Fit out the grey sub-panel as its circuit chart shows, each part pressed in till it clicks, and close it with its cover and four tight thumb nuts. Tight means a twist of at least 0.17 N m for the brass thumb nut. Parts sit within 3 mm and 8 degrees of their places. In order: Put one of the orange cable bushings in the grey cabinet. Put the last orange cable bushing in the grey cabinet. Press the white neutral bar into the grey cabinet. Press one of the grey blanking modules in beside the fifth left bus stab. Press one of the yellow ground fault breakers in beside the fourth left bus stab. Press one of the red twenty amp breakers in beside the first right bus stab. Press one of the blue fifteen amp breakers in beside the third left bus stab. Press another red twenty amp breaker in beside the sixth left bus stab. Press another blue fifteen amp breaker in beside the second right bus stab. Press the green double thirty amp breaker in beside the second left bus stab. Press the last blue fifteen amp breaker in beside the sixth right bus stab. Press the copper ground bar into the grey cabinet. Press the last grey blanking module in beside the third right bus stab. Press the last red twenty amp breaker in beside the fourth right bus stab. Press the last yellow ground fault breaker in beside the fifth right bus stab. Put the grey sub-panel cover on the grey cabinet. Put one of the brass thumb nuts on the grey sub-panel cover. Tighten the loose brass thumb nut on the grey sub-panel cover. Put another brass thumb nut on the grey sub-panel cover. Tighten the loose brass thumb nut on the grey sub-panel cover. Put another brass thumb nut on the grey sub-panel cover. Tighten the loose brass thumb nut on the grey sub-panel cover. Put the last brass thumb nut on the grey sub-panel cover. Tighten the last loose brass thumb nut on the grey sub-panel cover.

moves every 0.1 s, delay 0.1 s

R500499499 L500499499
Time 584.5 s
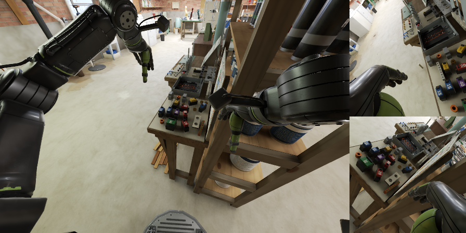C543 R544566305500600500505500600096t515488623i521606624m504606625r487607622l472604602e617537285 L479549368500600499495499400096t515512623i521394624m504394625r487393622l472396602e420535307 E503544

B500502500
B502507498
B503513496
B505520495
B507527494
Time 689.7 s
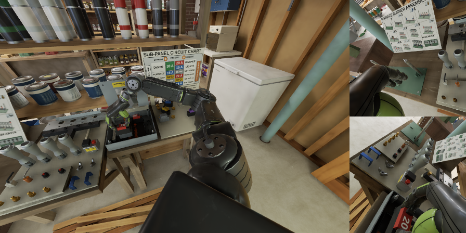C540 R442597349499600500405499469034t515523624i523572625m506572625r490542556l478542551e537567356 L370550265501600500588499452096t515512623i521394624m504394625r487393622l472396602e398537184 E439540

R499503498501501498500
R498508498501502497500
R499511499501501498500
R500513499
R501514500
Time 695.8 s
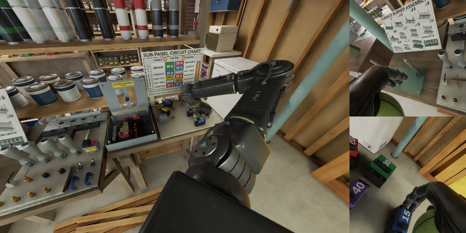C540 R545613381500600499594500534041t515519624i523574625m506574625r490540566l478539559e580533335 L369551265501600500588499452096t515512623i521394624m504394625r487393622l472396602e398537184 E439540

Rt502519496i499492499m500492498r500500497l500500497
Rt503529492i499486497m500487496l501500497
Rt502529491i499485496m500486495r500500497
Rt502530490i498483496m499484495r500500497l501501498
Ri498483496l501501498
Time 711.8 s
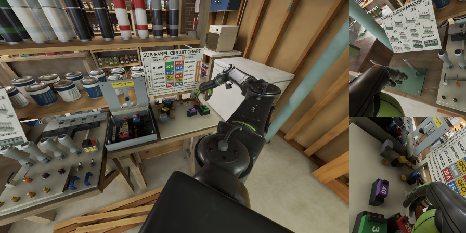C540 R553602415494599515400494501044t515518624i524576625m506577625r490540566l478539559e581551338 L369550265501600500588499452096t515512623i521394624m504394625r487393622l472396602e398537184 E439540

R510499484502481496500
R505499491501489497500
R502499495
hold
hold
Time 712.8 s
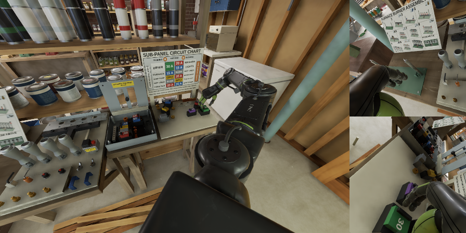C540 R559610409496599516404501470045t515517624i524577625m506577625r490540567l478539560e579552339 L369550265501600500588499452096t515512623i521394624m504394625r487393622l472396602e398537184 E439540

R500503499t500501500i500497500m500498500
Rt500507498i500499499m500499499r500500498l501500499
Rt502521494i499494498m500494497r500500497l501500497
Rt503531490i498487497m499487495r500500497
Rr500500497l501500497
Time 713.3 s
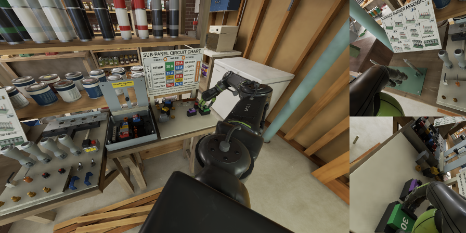C540 R559613410496599516404501470036t515522624i524573625m506573625r490540565l479539559e578553340 L369550265501600500588499452096t515512623i521394624m504394625r487393622l472396602e398537184 E439540

R499498498t503531490i499483496m499483494r500500497
Rt503530490i499483496r500500497l501500498
Rr500500497l500500498
Rl500500498
R500497498r500501497l500500498
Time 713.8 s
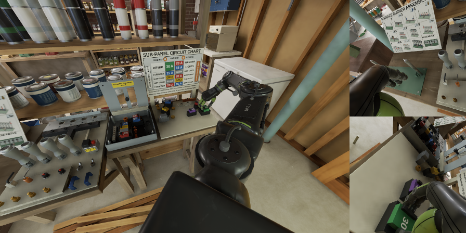C540 R559613409496599516404501470034t515523624i524572625m506572625r490540560l479539554e578553340 L369550265501600500588499452096t515512623i521394624m504394625r487393622l472396602e398537184 E439540

R501488497
R502477495t503531489r500501498l500501498
R502464492
R499456489
R484457486r499501499l500501499
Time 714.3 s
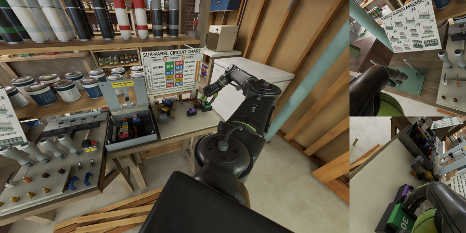C540 R559602407496599516404501471034t515523624i524572625m506572625r490541557l479540552e581551337 L369550264501600500588499452096t515512623i521394624m504394625r487393622l472396602e398537184 E439540

R465464484
R448477484500499500500e504492496
R438490484r500502499l500501500
R433497484499500500500
R433498484
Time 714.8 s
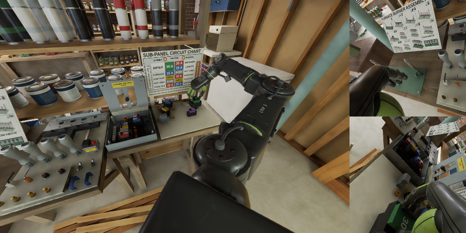C540 R535590400496599517405501470034t515523624i524572625m506572625r490543556l478542551e585546333 L369550264501600500588499452096t515512623i521394624m504394625r487393622l472396602e398537184 E439540

R433498484
R434498484
R434498484
R434498484
R435498484
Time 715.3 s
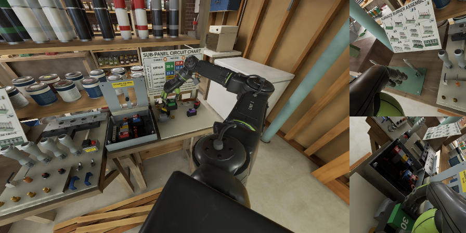C540 R498590392496599516405501470034t515523624i524572625m506572625r490543556l478542551e576548341 L369551265501600500588499452096t515512623i521394624m504394625r487393622l472396602e398537184 E439540

R435498484
R435498484500499500500
R435498484
R434498484
R435498484e447508513
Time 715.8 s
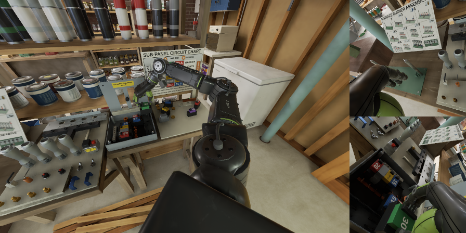C540 R457590383496599516405501469034t515523624i524572625m506572625r490543556l478542551e549556355 L369551265501600500588499452096t515512623i521394624m504394625r487393622l472396602e398537184 E439540

R437502485e446505509
R444507487500500501500e453505504
R464514490
R484516495
R497511499
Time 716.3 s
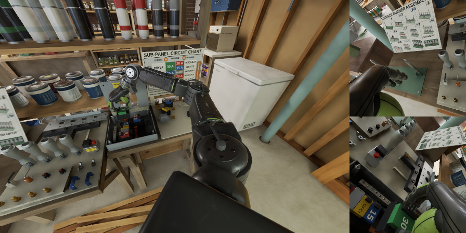C540 R433597378495599516405500469034t515523624i524572625m506572625r490543556l478542551e529559357 L370551265501600500588499452096t515512623i521394624m504394625r487393622l472396602e399537184 E439540

Rt502531490m500484495
hold
hold
R499503497502500501500
R498508497503499501500
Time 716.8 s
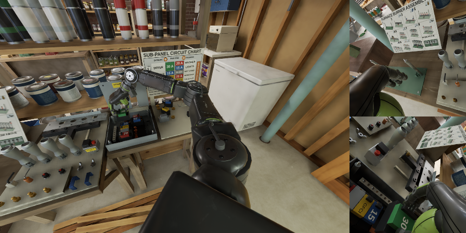C540 R433598378495599516405500469034t515523624i524572625m506572625r490543556l478542551e528559357 L370551265501600500588499452096t515512623i521394624m504394625r487393622l472396602e398537184 E439540

R500512497503499500500
R501512498
R502513498
R501512498
R501510498
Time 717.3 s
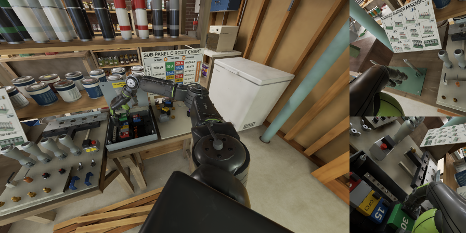C540 R433606377494598519405501468034t515523624i524572625m506572625r490543556l478542551e530562357 L370551265501600500588499452096t515512623i521394624m504394625r487393622l472396602e398537184 E439540

R501507497
R501506497
R501505498
R501504499
R501504499
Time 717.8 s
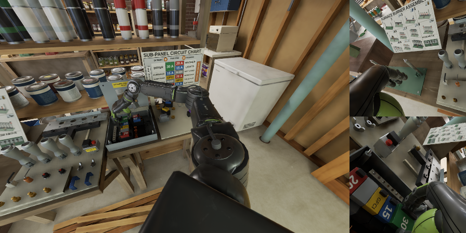C540 R433611377494598519405501468034t515523624i524572625m506572625r490543556l478542551e530564357 L370551265501600500588499452096t515512623i521394624m504394625r487393622l472396602e398537184 E439540

R500504499
R500505499
R500506500
R500507500
hold
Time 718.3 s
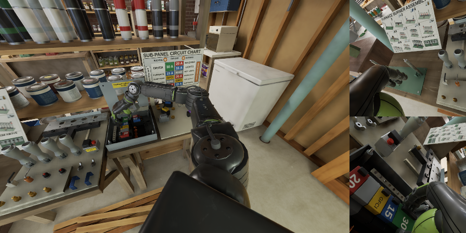C540 R433612377493598519405500468034t515523624i524572625m506571625r490543556l478542551e530564357 L369551265501600500588499452096t515512623i521394624m504394625r487393622l472396602e398537185 E439540

hold
R500505500t501517496i499492499m500492498
R500503500t500501500i500500501m500499500
R500502500t500498500i500502500m500502500
Rt500497500i500504500m500504500
Rt500497500i500504500m500504500
Ri500503500m500502500
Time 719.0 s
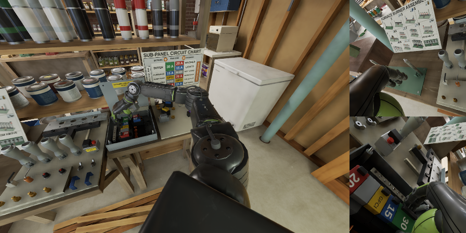C540 R433613377494598519405501468040t515519624i524574625m506574625r490543556l478542551e530564357 L369551265501600500588499452096t515512623i521394624m504394625r487393622l472396602e398537185 E439540

Ri500503500
R501496498t500497500i500504500m500501500r500499502l500499501
R501484499t500498500i500504500r500498504l501498503
R504470501500501500500t500499500i500501500r500497505l501498506
R519468513501505501500i500499500m500501500r500499506l500499504
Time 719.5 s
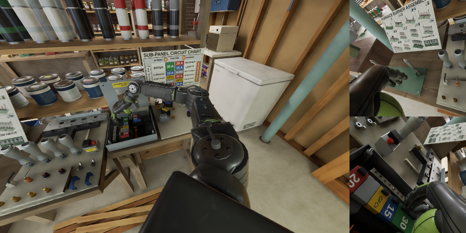C540 R433610377494598519405501468047t515516625i524578625m506576625r490542558l478541552e530564357 L370551265501600500588499452096t515512623i521394624m504394625r487393622l472396602e398537184 E439540

R537474527503509501500l500500502
R550486537503511501500r500500504l500500502
R555497541503511501500t500501500r500500502
R554502543503511500500r500500502
R554502543503511500500r500500501l501500501
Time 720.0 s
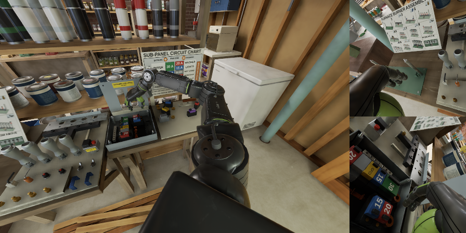C540 R453600393495597524401500483047t515516625i524578625m506577625r490540565l478540558e546558355 L370550265501600500588499452096t515512623i521394624m504394625r487393622l472396602e398537184 E439540

R553502542503511501500
R555502542503511500500
R553502541503511500500l500499501
R549502538503510500500
R538501529503508500500
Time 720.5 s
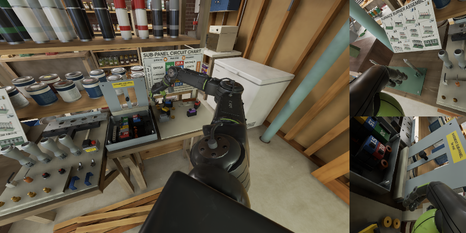C540 R483602417501596530400500504046t515516625i524577625m506577625r490540566l479539559e560554351 L369551265501600500588499452096t515512623i521394624m504394625r487393622l472396602e398537184 E439540

R525500518502505500500
R512499508
R504499501501501499500
hold
hold
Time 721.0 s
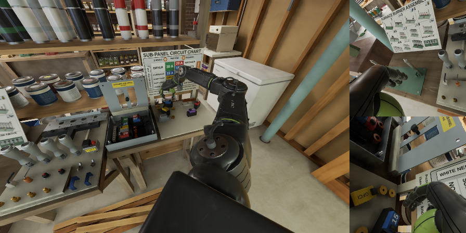C540 R495603427504595532401500513046t515516625i524577625m506577625r490540566l478539559e562553350 L369551264501600500588499452096t515512623i521394624m504394625r487393622l472396602e398537184 E439540

R500510501500499500500
R500522504500498500500
R500526505
R500521505t500506500i500494500m500494500
R500511503t500503500i500498500m500499500
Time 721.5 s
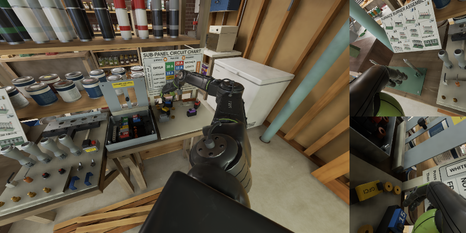C540 R496611429504595532401500511046t515516625i524577625m506577625r490540566l478539559e559555351 L369551265501600500588499452096t515512623i521394624m504394625r487393622l472396602e398537184 E439540

Rt501513498i500494499m500494499r500500498l501501499
Rt502525493i499488497m500488496r500500497l501500497
Rt503532489i498484496m499484494l501500497
Rt502530490i498484496m499485495r500500497l501500497
Ri498483496m499484495r500500497
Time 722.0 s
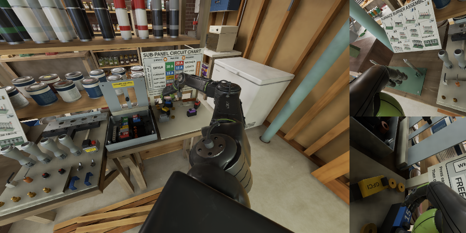C540 R496614430504595532401500511034t516524624i523573625m506573625r490540563l479539557e558556352 L369551264501600500588499452096t515512623i521394624m504394625r487393622l472396602e398537184 E439540

Ri499483496l500500498
Rt502530490r500500497l500500498
hold
Rr500501497l500501498
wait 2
R500488495r500501499l500501499
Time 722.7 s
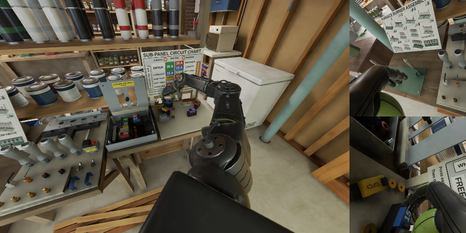C540 R496614430504595532401500511034t516523624i524572625m506572625r490541558l479540552e558556352 L369551264501600500588499452096t515512623i521394624m504394625r487393622l472396602e398537184 E439540

R500476490
R500463486
R499455481500499500500r499501499l500501499
R493456471500496499500
R486465461500493499500
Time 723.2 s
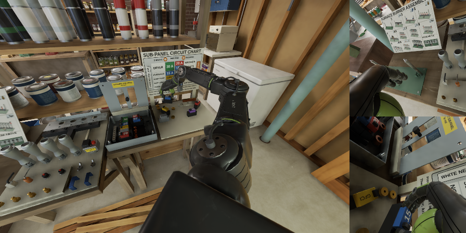C540 R495600424503595532401500511034t515523624i524572625m506572625r490542557l478541551e563552349 L369551264501600500588499452096t515512623i521394624m504394625r487393622l472396602e398537184 E439540

R479478453500491500500
R474489446500491500500
R472497444500491500500
R471499443499491500500
R471499443499491500500
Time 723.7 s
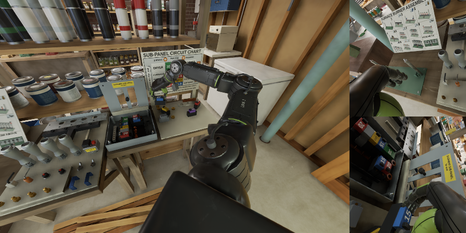C540 R482590399499594533400500495034t515523624i524572625m506572625r490542556l478542551e570548346 L369551265501600500588499452096t515512623i521394624m504394625r487393622l472396602e398537184 E439540

R471500443500491500500
R471500443500491500500
R472500445500491500500
R474505449500492500500
R477510455499493500500
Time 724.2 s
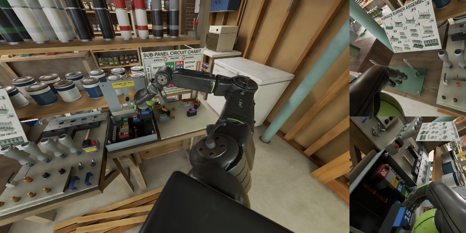C540 R465591366493594532403500477034t515523624i524572625m506572625r490542556l478542551e564551349 L369551265501600500588499452096t515512623i521394624m504394625r487393622l472396602e398537184 E439540

R485515470499494500500
R494516486500496501500
R499510495500498501500
hold
hold
